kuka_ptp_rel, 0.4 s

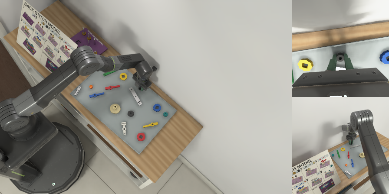R joints 17 69 51 0 60 -16, 683 -264 873, 0 0 -100, -3 -100 0, 23. Torso joints 539. Base. Camera 96 -619 2376, 35 18 -92, 67 -73 11

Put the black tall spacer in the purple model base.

PTP_REL {A1 -0.29, A2 -0.99, A3 0.21, A4 0.00, A5 0.76, A6 0.29}
GRIP(0.0)
